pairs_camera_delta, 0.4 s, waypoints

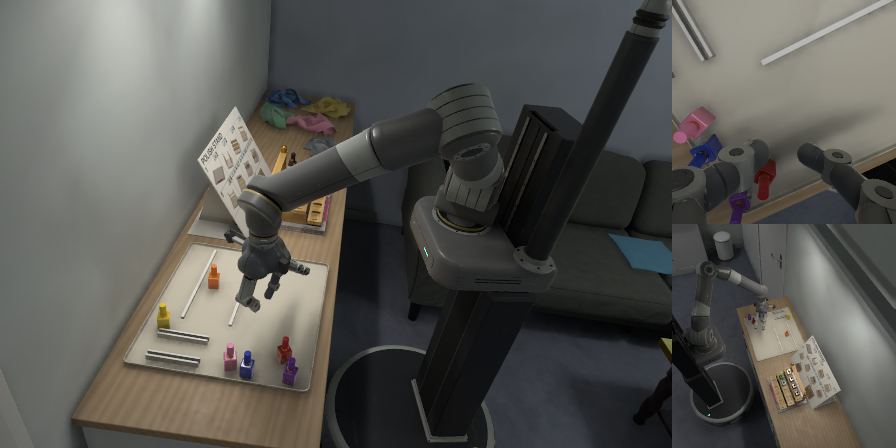R -170 169 1080, -11 77 62, 56 -47 68, 24, tips 0 -25 176, 30 123 158, 0 22 178, -30 125 157. Base. Camera 1687, 13 -81 -57

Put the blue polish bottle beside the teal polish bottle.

position x=-17 y=+84 z=-83 rotation rx=-1.8 ry=+0.2 rz=-0.1 grip=-1 thumb thumb_x=+0 thumb_y=+1 thumb_z=+0 index index_x=+0 index_y=+2 index_z=-1 middle middle_x=+0 middle_y=+0 middle_z=+0 ring ring_x=+0 ring_y=+0 ring_z=+0 | base forward=+0 left=+0 turn_left=+0.0
